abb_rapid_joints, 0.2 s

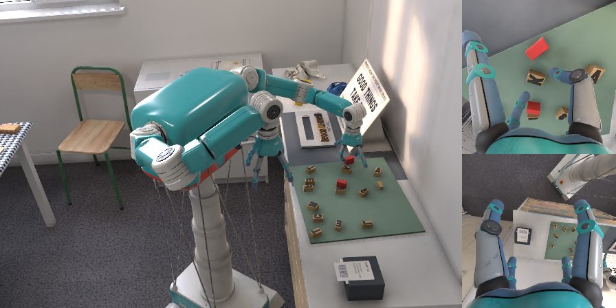R joints 99 53 -60 90 -72 110 154, 447 -183 439, 0 0 -100, 0 100 0, 126, tips 0 -73 123, 72 0 123, 0 72 123, -72 0 123. L joints 24 58 -22 92 -118 96 84, 430 459 79, -2 1 -100, 44 90 0, 49, tips 0 31 123, 95 0 110, 0 -31 123, -96 0 108. Torso joints 546. Base. Camera 1056 -1094 1288, -52 63 -58, 81 59 -8
T_ROB_R: MoveAbsJ [99.0,52.6,-59.6,90.4,-71.6,109.9,154.2], vmax, fine, tool0;
T_ROB_R: g_MoveTo 126.1;
T_ROB_R: Set_thumb [0.0,-72.6,123.2];
T_ROB_R: Set_index [72.4,0.0,123.3];
T_ROB_R: Set_middle [0.0,72.4,123.3];
T_ROB_R: Set_ring [-72.4,0.0,123.3];
T_ROB_L: MoveAbsJ [24.3,57.9,-21.6,91.8,-117.9,95.9,84.0], vmax, fine, tool0;
T_ROB_L: g_MoveTo 48.7;
T_ROB_L: Set_thumb [0.0,30.7,123.2];
T_ROB_L: Set_index [94.5,0.0,110.1];
T_ROB_L: Set_middle [0.0,-31.3,123.1];
T_ROB_L: Set_ring [-96.1,0.0,108.4];
Set_torso [546.4];
Set_base [0.0,0.0,0.0];

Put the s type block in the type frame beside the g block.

T_ROB_L: MoveAbsJ [34.3,50.0,-26.8,83.8,-121.7,98.3,89.9], vmax, fine, tool0;
T_ROB_L: g_MoveTo 48.8;
T_ROB_L: Set_thumb [0.0,30.6,123.2];
T_ROB_L: Set_index [96.6,0.0,108.1];
T_ROB_L: Set_middle [0.0,-31.0,123.1];
T_ROB_L: Set_ring [-95.9,0.0,108.5];
